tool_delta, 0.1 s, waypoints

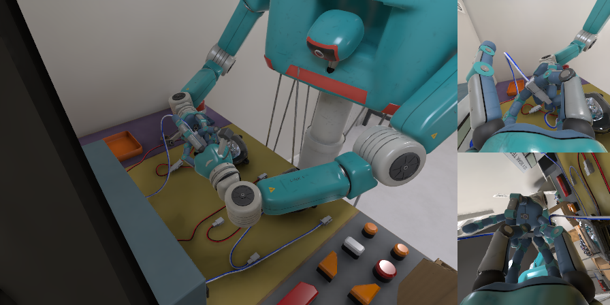R -46 388 514, 39 -5 -92, 91 19 37, 10, tips 0 -16 124, 9 0 121, 0 8 121, -14 0 123. L -67 360 507, -51 -13 85, 74 -58 35, 11, tips 0 12 111, 76 0 121, 0 -12 110, -76 0 121. Base. Camera 1403, 2 63 78, 100 -3 0

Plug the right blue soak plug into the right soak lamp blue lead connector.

R500501500500500500490t500514494i490500494m500489494r516500492 L500500500501498500504t500503499i500500500m500498499r500500500 B500500500
